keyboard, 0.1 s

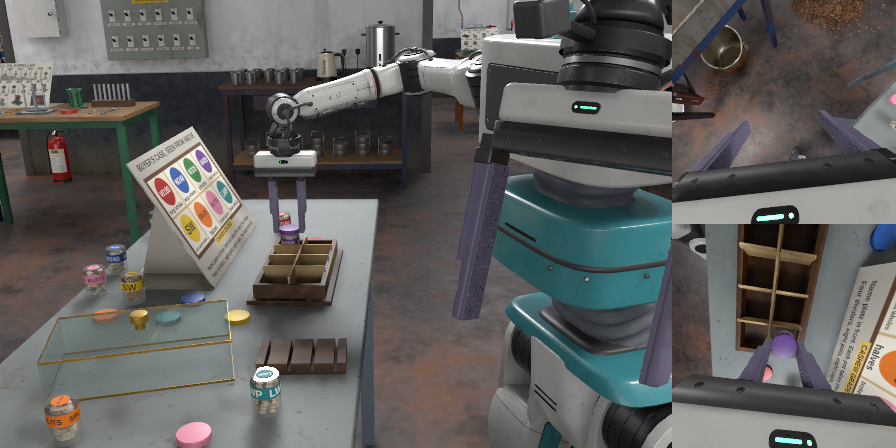R -117 456 1381, 0 100 1, -100 0 9, 45. L 144 218 411, -21 95 -21, -71 0 70, 128. Base. Camera 539, -1 31 95, 100 3 0

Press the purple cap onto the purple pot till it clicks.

R> f5 x9
